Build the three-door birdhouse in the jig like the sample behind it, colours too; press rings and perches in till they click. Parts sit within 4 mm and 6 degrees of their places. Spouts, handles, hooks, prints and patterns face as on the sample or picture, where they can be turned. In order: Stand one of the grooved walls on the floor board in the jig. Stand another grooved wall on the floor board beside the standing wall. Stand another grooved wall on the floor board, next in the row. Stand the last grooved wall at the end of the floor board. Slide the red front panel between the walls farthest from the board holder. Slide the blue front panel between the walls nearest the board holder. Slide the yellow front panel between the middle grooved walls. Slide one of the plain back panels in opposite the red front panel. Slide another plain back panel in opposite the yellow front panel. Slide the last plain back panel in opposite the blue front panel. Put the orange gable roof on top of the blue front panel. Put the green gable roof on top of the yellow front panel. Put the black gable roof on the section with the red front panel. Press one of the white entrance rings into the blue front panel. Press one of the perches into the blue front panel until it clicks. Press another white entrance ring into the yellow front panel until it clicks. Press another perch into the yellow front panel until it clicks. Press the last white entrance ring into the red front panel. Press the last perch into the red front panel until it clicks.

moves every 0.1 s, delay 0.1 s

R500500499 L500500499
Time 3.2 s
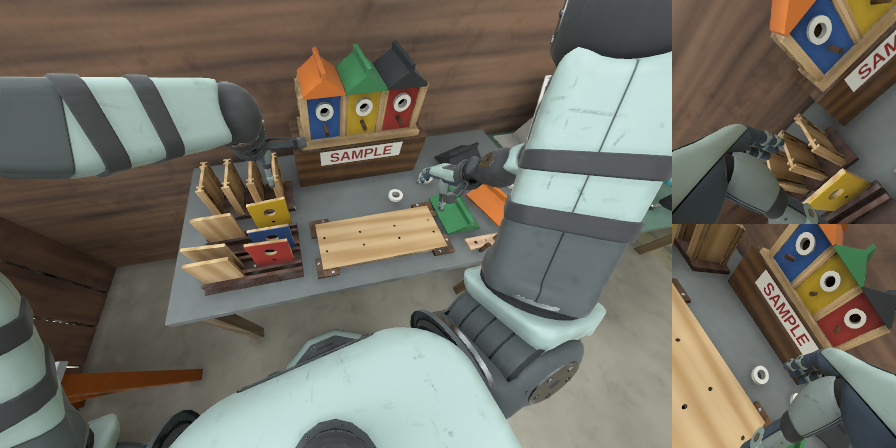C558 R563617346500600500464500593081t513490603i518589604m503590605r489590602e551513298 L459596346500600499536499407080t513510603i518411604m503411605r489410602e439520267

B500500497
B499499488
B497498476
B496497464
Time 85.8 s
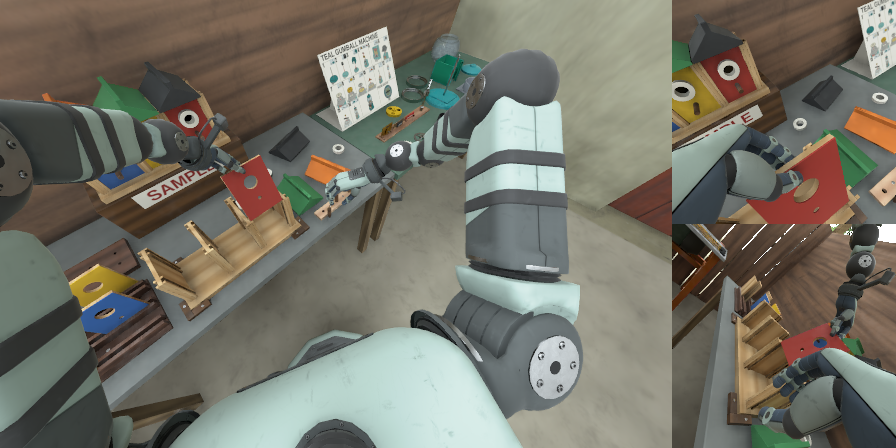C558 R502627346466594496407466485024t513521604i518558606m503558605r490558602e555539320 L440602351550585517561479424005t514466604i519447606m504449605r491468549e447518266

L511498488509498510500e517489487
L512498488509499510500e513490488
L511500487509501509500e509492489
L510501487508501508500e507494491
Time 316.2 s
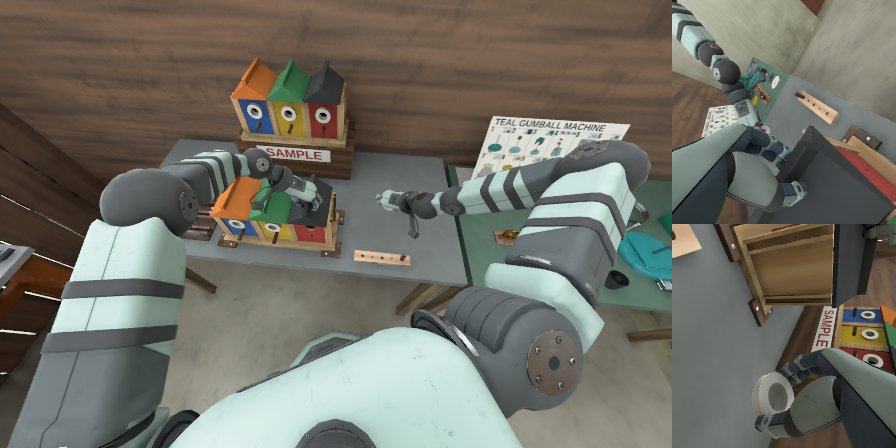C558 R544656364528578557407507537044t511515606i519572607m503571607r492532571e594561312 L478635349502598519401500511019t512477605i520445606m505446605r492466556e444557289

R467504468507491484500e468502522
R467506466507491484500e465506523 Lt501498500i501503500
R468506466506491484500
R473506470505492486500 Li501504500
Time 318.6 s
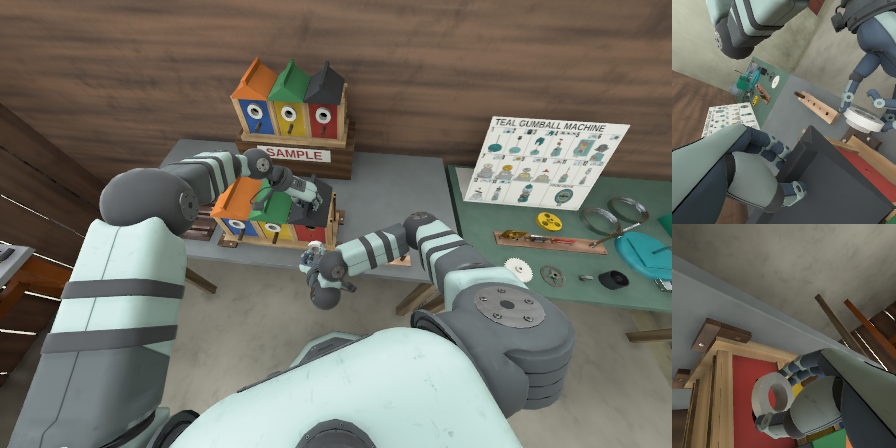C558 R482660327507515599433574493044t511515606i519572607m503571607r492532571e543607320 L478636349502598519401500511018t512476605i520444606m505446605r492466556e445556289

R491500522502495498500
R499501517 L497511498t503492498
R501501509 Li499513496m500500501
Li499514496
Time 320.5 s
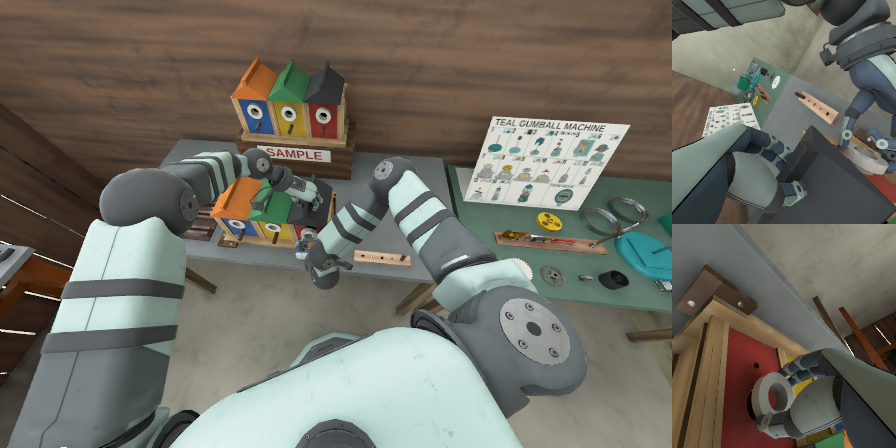C558 R479660337497510599435575490044t511515606i519572607m503571607r492532571e529583325 L478635349502598519401500511017t512476605i520447605m505446605r492466556e445556289

R500501500
Lt504487497
Lt504486497
hold
Lt504486496
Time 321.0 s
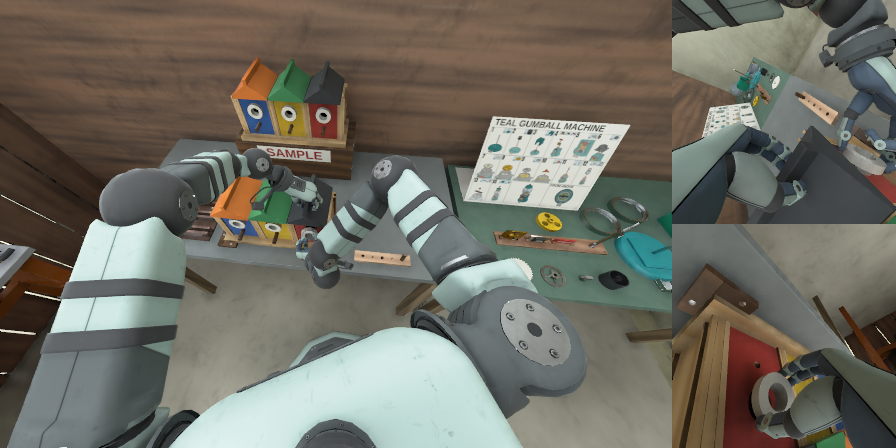C558 R479660337497510599435575490044t511515606i519572607m503571607r492532571e529583325 L478635349502598518401500511017t512476605i520446605m505446605r492466556e444556289

hold
Li498515495
hold
R500501501 Lt505486496
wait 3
R500501502 Lt504486495
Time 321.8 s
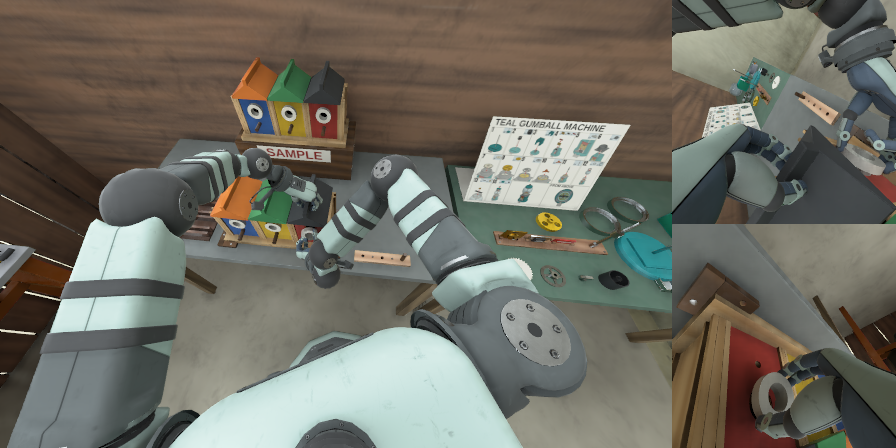C558 R479660338497510599435575490044t511515606i519572607m503571607r492532571e529583325 L478635349502598518401500511017t512476605i520446605m505446605r492466556e444556289

R500501504
R501500504 Lt505485495
R502499502501500500500
R500500500504503500500
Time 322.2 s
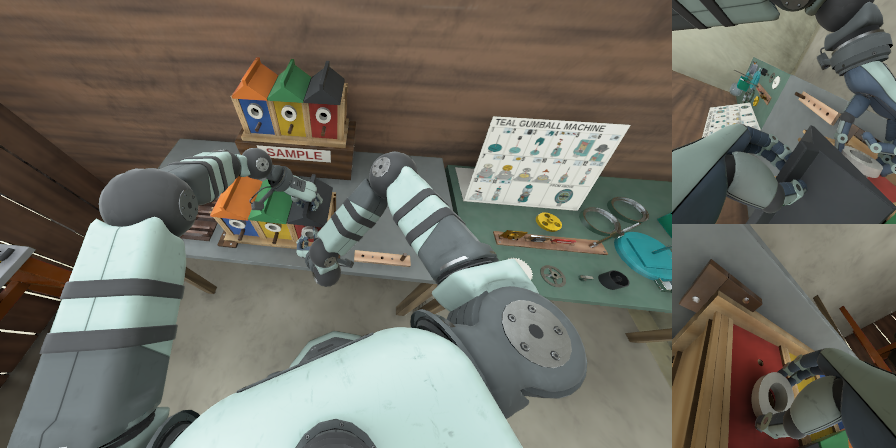C558 R480660339497510599435575491044t511515606i519572607m503571607r492532571e528581326 L478635349502598518401500511016t513475604i520446605m505446605r492466556e444557289

R498502500507506499500
R498504501509508499500
R498504502509507499500 Li497515495
R499504502506504499500 L497512498t504485496
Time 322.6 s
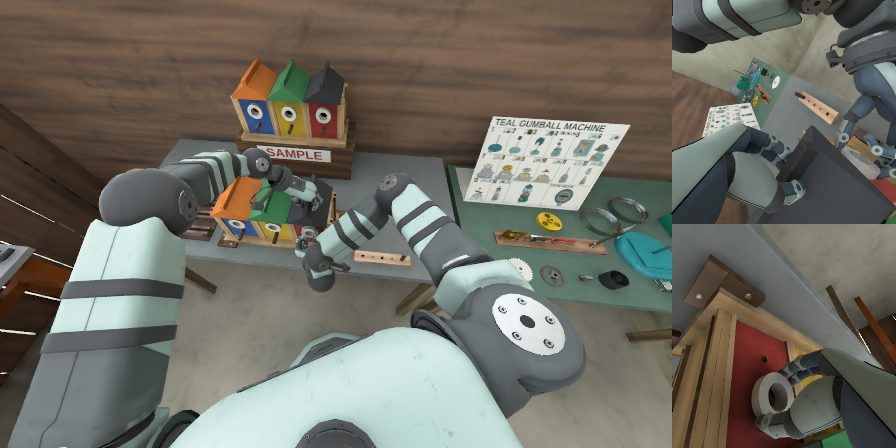C558 R479660339507499600435576505044t511515606i519572607m503571607r492532571e533597323 L478635349502598518401500511016t512475604i520446605m505446605r492466556e444556289

R499503503
hold
Lt506486496
R500501501
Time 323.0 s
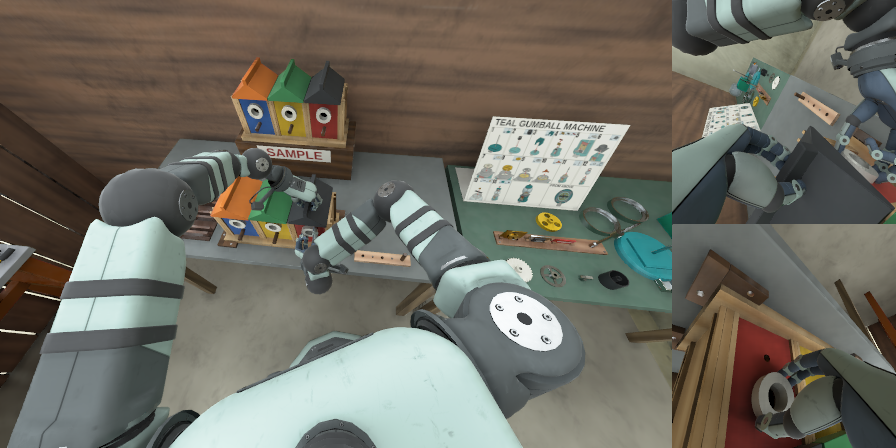C558 R479660340508496600436576508044t511515606i519572607m503571607r492532571e532597323 L478635349502598518401500511016t512475604i518447605m505446605r492466556e444557289

hold
Lt506486496
R500502503
R501502505
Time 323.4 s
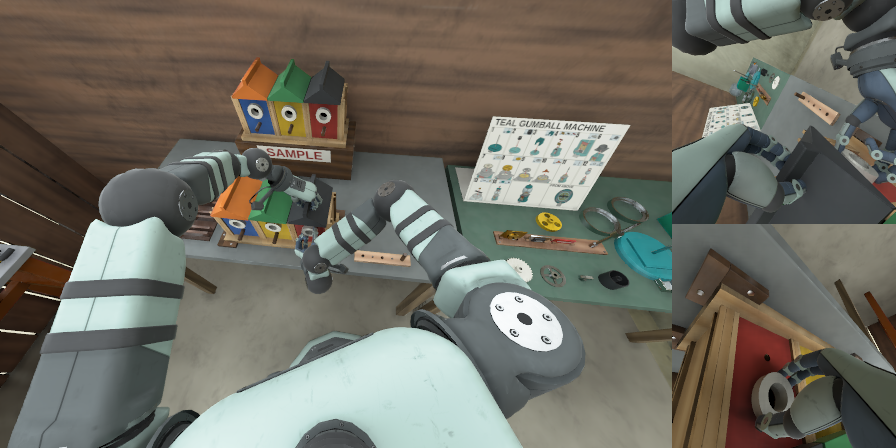C558 R479660341508496600436576508044t511515606i519572607m503571607r492532571e532597323 L478635349502598518401500511015t512475604i518447605m505446605r492466556e444557289

hold
R500501502 Li500514496
hold
hold
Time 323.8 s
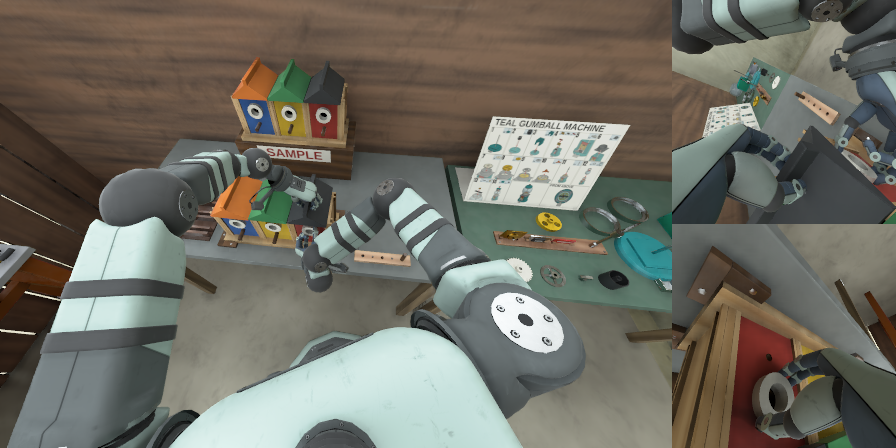C558 R479660341508496600436576508044t511515606i519572607m503571607r492532571e531596323 L478635349502598519401500511015t513475604i520447605m505446605r492466556e444557289

Rt504521496r500498502
Rr499505507
Rr499505507 Lt504486496
Rr499506507
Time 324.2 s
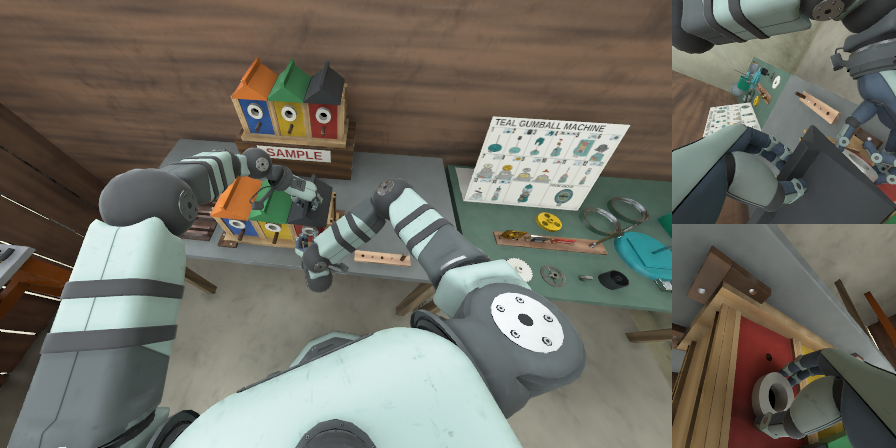C558 R479660341508496600436576508044t512514606i519572607m503571607r491535577e531596323 L478635349502598519401500511015t514475604i520447606m505446605r492466556e444557289

Rt502521496r499506507 Li499513495
Rt501521496r500505506
Rr500504505
Rt500521496r500502504 Lt503487497i498512496
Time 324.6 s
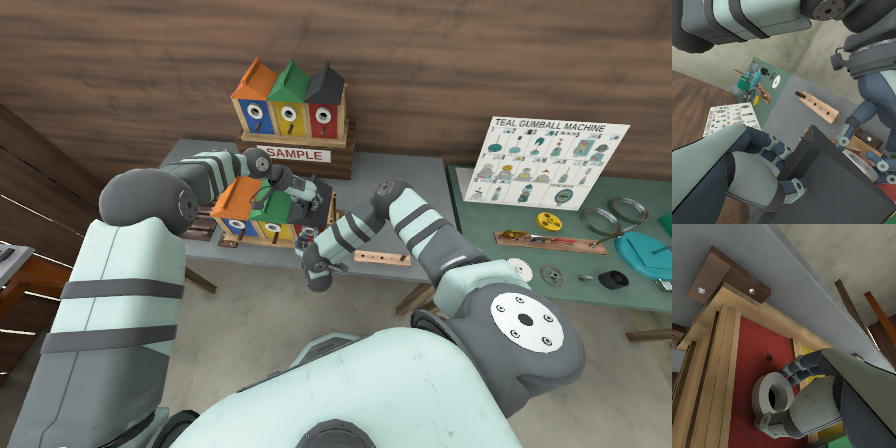C558 R479660341508496600436576508044t512514606i519572607m502571607r491541585e531596323 L478635349502598519401500511015t514475604i521448605m505446605r492466556e444557289

hold
Lt502487497
hold
hold
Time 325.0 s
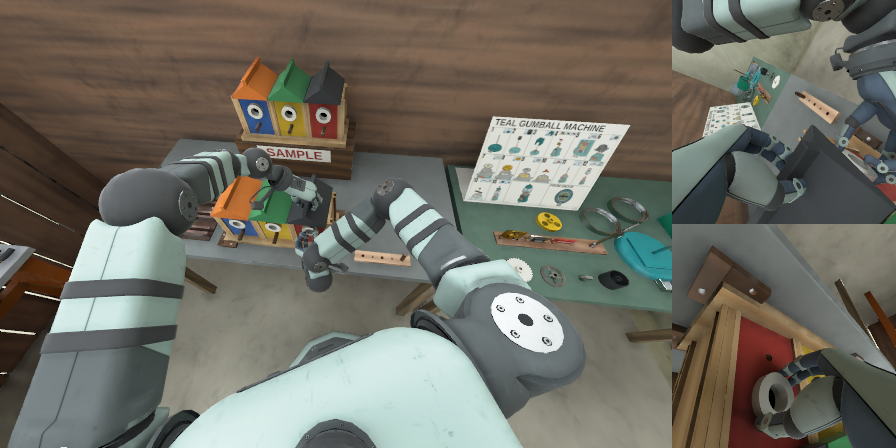C558 R479661341508496600436576508044t511514606i519572607m502571607r490542587e531596323 L478635349502598519401500511015t513475605i521447605m505446605r492466556e444556289

Rt502485498i500504500m500504500r500502503 Li498511496
Rt503481497i500506500m500506500
Rt505480497i500507499m500508500r500502503
Rt501491499i500502500m500503500r500501503 Lt502488497
Rt498502500i500498500m500500499r500501503 Lt502489497
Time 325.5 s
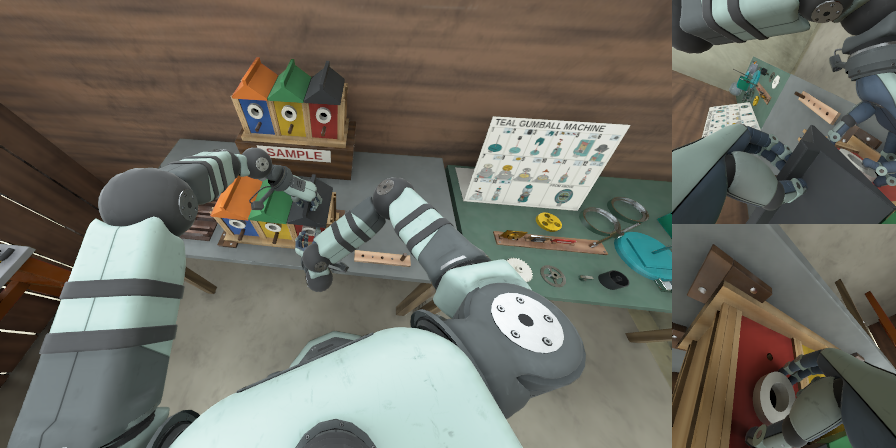C558 R479660342508496600436576508069t515496604i519578606m502577607r490544591e531596323 L478635349502598519401500511015t513474605i520447605m505446605r492466556e445556289

Rt497507501m500495499r500502503
Rt498508501i500498500r500502503
Rt500508501m501499500r500502503 Li498511497
Rt500507500i499500499r499502503 Lt502490497
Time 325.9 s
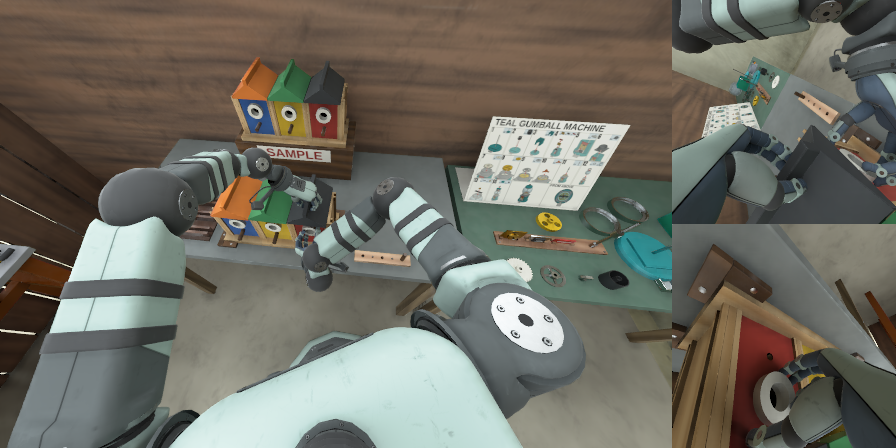C558 R479660342508496600436576508059t512503605i519575606m503573606r490547595e531596323 L478635349502598519401500511015t513474605i520447605m505446605r492466556e445556289

Rr499503503
Rt500502500r499504503 Lt502490497
Rr499505503 Li499510497
Rr499506503
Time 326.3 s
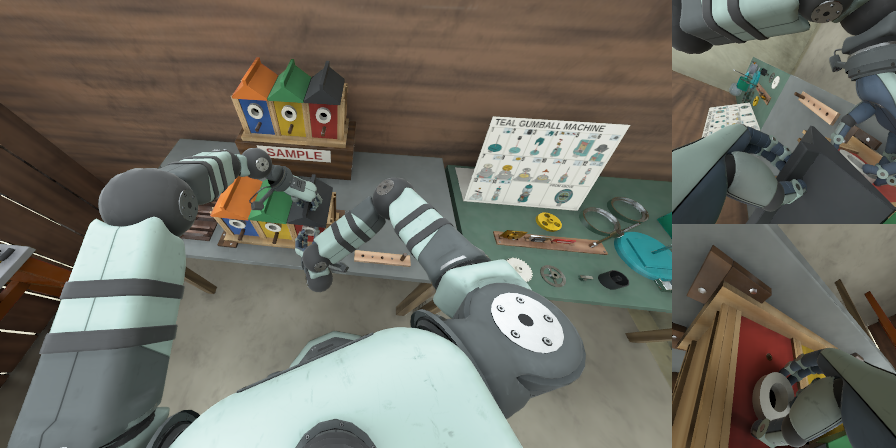C558 R479660341508496600436576508054t512508605i518575605m503574606r490547597e531596323 L478635349502598518401500511015t512475605i519448605m505446605r492466556e444556289

R498501499498503500500r500507503 Lt503490497i499509497
R496501495495506500500r500507503
R496502493494507501500r501506503
R496502494495506501500m500500499r500502502
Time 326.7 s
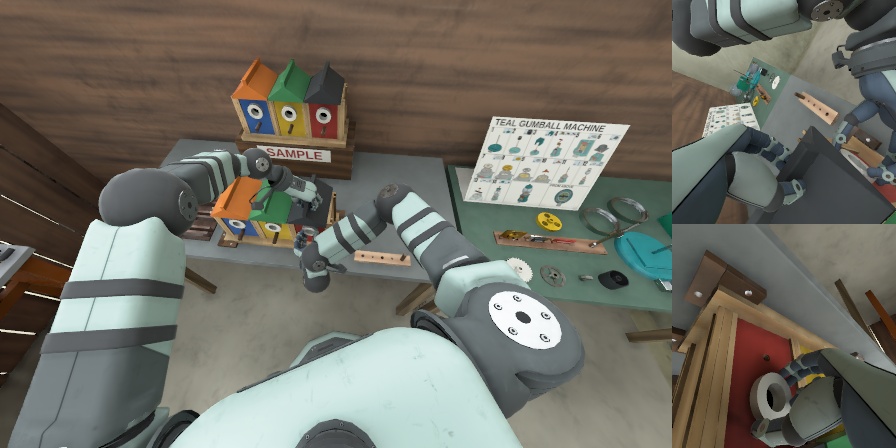C558 R479660340513501599436577508054t512508605i518575605m503574606r490554600e536604321 L478635349502598518401500511015t512475604i519448605m505446605r492466556e444556289

R497501496497504500500t500501500r500500502 Li499508498
Lt503490498
Rm500501500r500499500 Li500508498
Rt500501500r500499500
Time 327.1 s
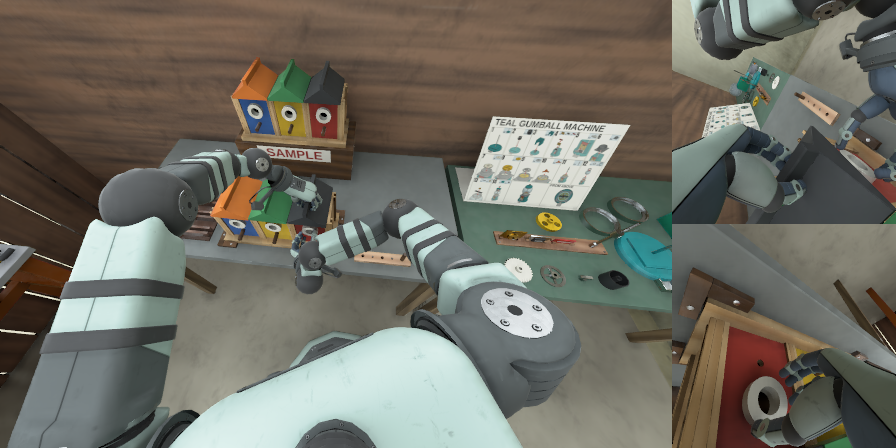C558 R478661338518505598436577508053t512509605i518575605m503574605r490555602e538608319 L478635349502598518401500511015t512475604i519447605m505446605r492466556e444556289

Rt500502500i500497500m500496500 Lt503491498i500507498
Rt500511500i500488500m500491500
Rm500491500
Ri500490500m500491500
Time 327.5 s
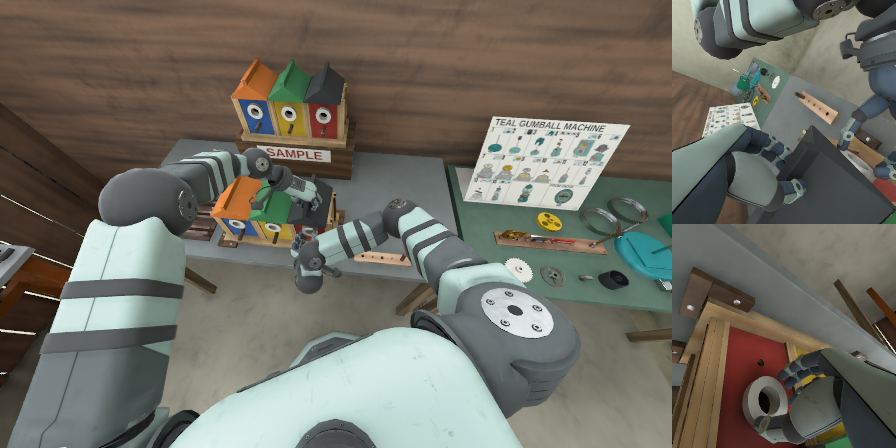C558 R478661338518505598436577508037t512517605i518566606m503567605r490554602e538608319 L478635349502598519401500511015t513475605i520447605m505446605r492466556e444556289

Rm500492500
hold
Lt502492498i499507498
hold
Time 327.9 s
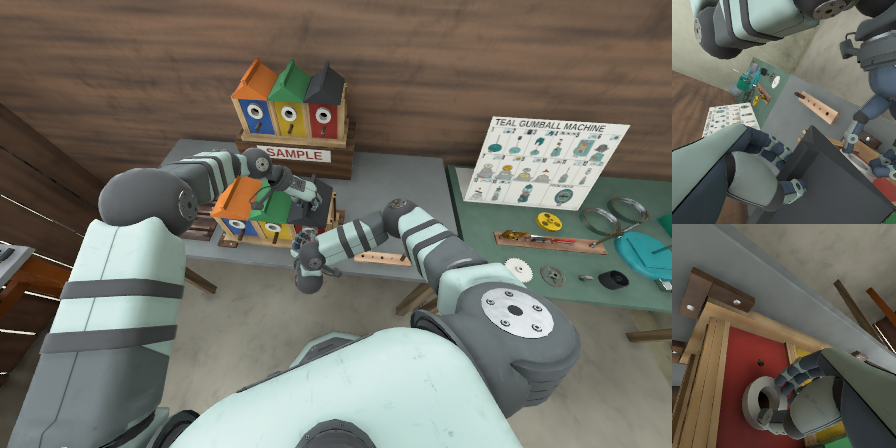C558 R478661338518505598436577508028t512520605i518561606m504559605r490554602e538608319 L478635349502598518401500511015t513475604i520447605m505446605r492466556e445556289

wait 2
R501501504 Li499506498
R502501507500499500500 Li500506499
R503501510501498500500 Lt502493498
R503500513m500501501 Li500506499
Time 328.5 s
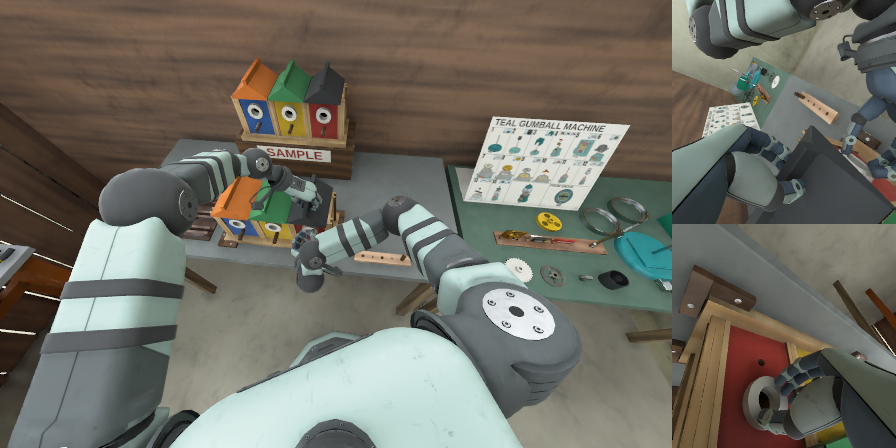C558 R478661339515504599436577507028t512519605i518561606m504558605r490554602e537605321 L478635349502598519401500511015t512475604i520447605m505446605r492466556e445557290

R504500515501500500500t501501499
R504500517502500500500t501502499m499503502
R504500517 Lt503493499
Rm499504502 Li500505499
